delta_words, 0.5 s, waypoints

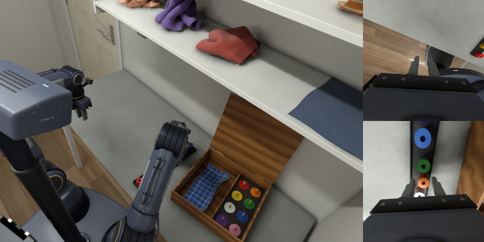R 59 989 716, 0 100 0, 81 0 -59, 44. L -383 793 782, 0 100 0, 88 0 -48, 23. Base. Camera 1835, 7 70 71, 99 -10 0

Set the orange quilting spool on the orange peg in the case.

R left 1 down 10 tipaway 0 close 5 L right 0 B500500500
